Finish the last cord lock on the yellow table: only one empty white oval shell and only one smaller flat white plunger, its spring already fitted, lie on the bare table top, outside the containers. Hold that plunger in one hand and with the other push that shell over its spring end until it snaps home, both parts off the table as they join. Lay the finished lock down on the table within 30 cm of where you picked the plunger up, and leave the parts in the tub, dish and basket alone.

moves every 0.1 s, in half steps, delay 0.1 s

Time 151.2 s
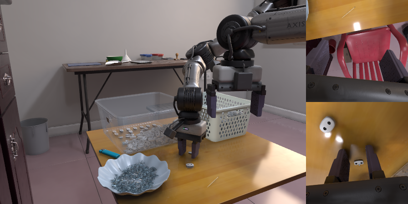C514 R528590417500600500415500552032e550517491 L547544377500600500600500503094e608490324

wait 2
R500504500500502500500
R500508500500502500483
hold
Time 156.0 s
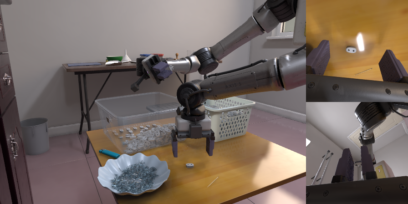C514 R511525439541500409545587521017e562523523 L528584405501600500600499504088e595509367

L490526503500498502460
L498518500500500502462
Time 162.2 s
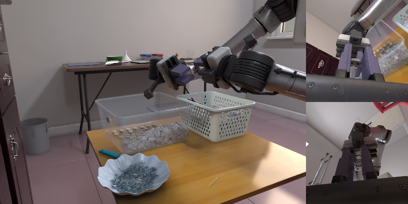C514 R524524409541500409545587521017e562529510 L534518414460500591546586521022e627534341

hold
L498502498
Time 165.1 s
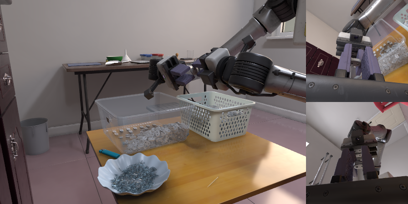C514 R524524409541500409546587520024e562529510 L533519414459500591547586521022e626533341

hold
R498500502500500500540 L500502498
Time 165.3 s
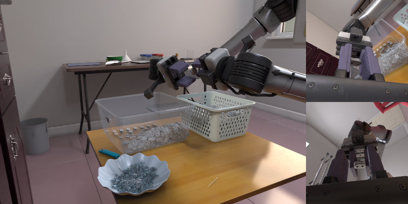C514 R524524409541500409545587520040e562529510 L533519414459500591547586521022e626533341

R493498513500500500540 L503508490
R487496528500500500540 L504520481
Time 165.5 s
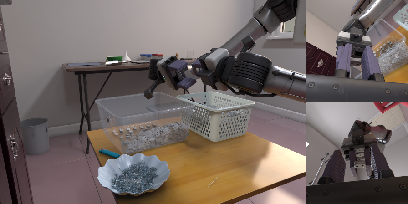C514 R524524409541500409545587520053e562529510 L533519413459500591547586521022e626533341

R481494545500500500536 L500540482493500493500
R475490557 L494558487486500484500
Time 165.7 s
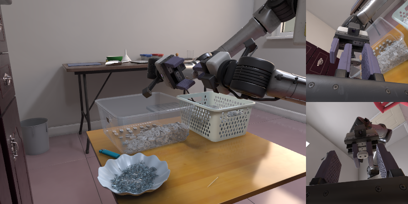C514 R522524413541500409546587520071e562528511 L533522411459501591548586520022e628534341

R471488564e496480535 L489568491475498475500e485472474
R471488564e496478535 L487572493468496468500e474458469
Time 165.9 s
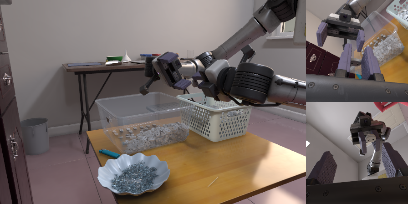C514 R520523420541500409546587520089e562527514 L533529410460510591554583515022e628534340

R471488562e498480530 L487572493464494464500e466450472
R473490560 L487574495461492460500e459448481
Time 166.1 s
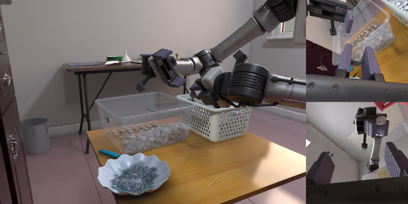C514 R516521427541500409545587520094e562525518 L531537409461526588564576506022e625529336

R478492553 L487574495459490460500e455446491
R483494540 L490572497459490460500
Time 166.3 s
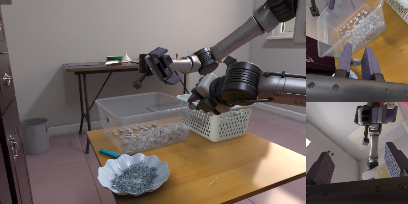C514 R514521433541500409546587520094e562523521 L530545409463545582575566498022e621524334

R487494528 L490572497457488463500
R492496517 L490572497457484463500
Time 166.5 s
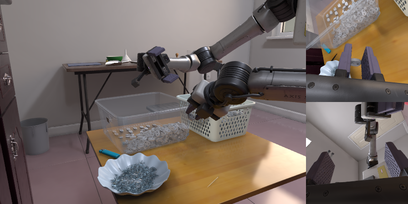C514 R512520437541500409545587520094e562522523 L529553409468561572584554491022e616519335

R497498508 L489570495458482465500
L491568495456482467500
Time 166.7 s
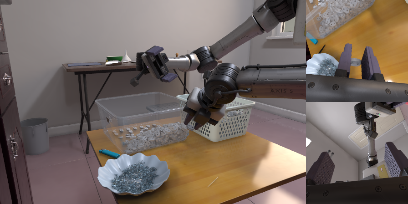C514 R511519438541500409545587520094e562521524 L528561408473576559591540489022e611515338

L493568495454482469500
L494568497454480471500
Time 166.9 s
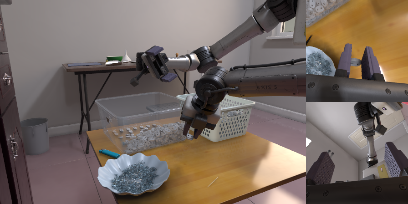C514 R511519439541500409545587520094e562521524 L527568407480587544596527490022e605512343

L496564496454478471500
R500500502 L497560494457480475500
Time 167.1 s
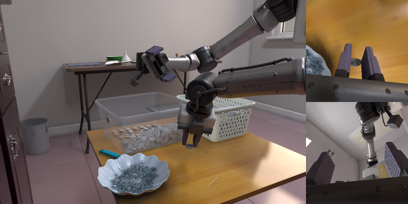C514 R511519438541500409545587520094e562521524 L526576407487595527599515494022e601510351

L497554494461482480500
L500548496468486486500
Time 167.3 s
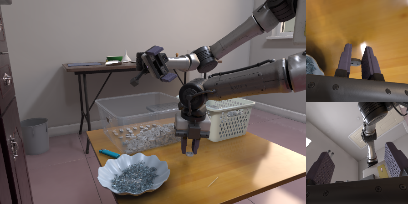C514 R511519439541500409545587520094e562521524 L526582406495599511600505500022e597509362

L502538498483492492500
L502528500
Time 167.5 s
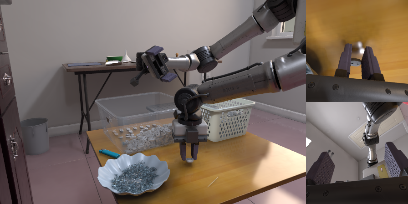C514 R511519439541500409545587520094e562521524 L526587406500600501600500505022e595510372

L502518498
L500510500
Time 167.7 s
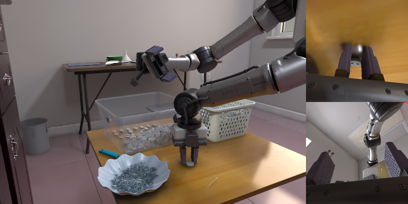C514 R511519439541500409545587520094e562521524 L526590406500600500600500505022e595511377

L498504500500500500500
hold
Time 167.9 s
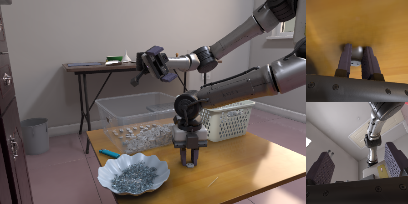C514 R511519439541500409545587520094e562521524 L526590406500600500600500505022e595511378

hold
hold
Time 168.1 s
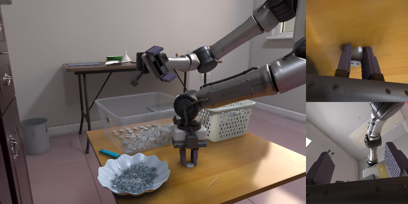C514 R511519439541500409545587520094e562521524 L526590406500600500600500505022e595511378

L502500500500500500515
hold
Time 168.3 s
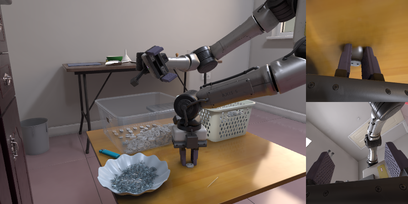C514 R511519439541500409545587520094e562521524 L526590406500600500600500505022e595511378

hold
hold
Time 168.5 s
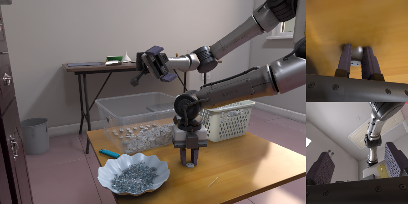C514 R511519439541500409545587520094e562521524 L526590406500600500600500505026e595511378

hold
hold
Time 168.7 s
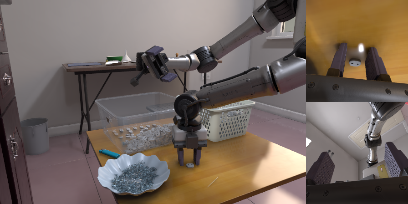C514 R511519439541500409545587520094e562521524 L526590406500600500600500505037e595511378

hold
L500494500
L500482500500500500540
L498462498500500500540
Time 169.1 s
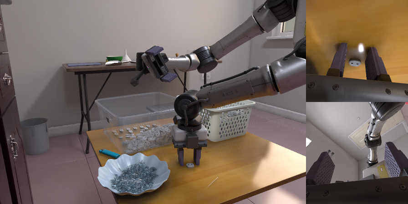C514 R511519439541500409545587520094e562521524 L526590406500600500600500505037e595511377

L498444498500500500540e489470457
L500432500500500500540e488462451
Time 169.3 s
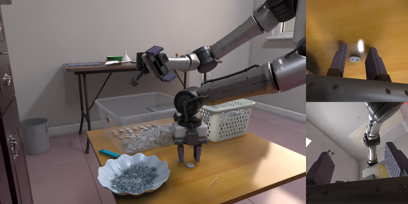C514 R511519439541500409545587520094e562521524 L526586406500600500600500505037e595510374

L500428500500500500540
L500440500500500500540
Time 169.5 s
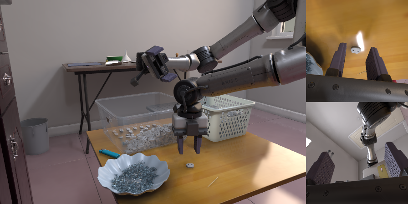C514 R511519439541500409545587520094e562521524 L526579406500600500600500505043e593506369

L500458500500500500540
L502480502500500498533
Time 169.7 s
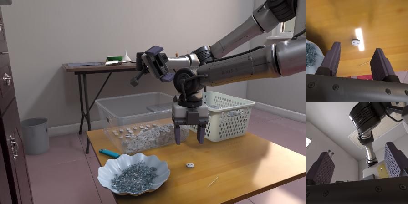C514 R511519439541500409545587520094e562521524 L526572406499600500600501505061e593502365

L500494500
hold
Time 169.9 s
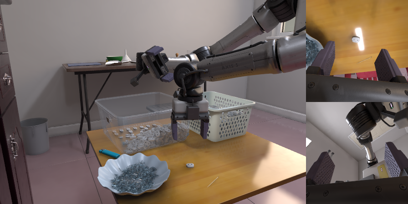C514 R511519439541500409545587520094e562521524 L526569406500600500600500505079e592501364

hold
hold
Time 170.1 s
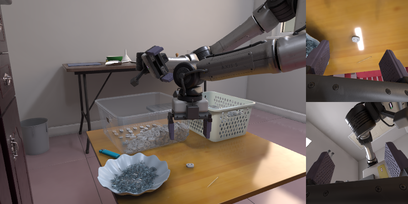C514 R511519439541500409545587520094e562521524 L526569406500600500600500505094e592501364

hold
hold
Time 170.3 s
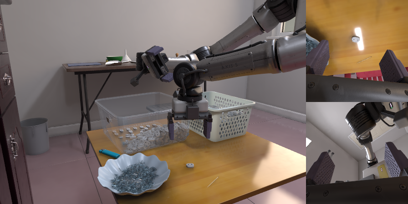C514 R511519439541500409545587520094e562521524 L526569406500600500600500505094e592501364

hold
hold
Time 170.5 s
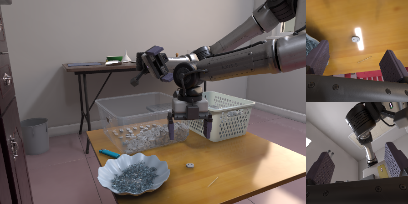C514 R511519439541500409545587520094e562521524 L526569406500600500600500505094e592501364

hold
hold
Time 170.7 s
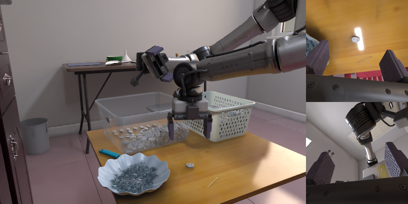C514 R511519439541500409545587520094e562521524 L526569406500600500600500505094e592501364

hold
hold
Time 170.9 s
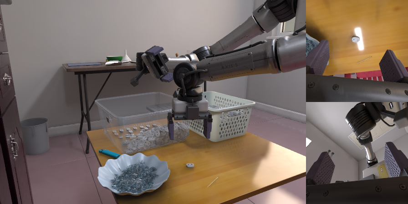C514 R511519439541500409545587520094e562521524 L526569406500600500600500505094e592501364

done
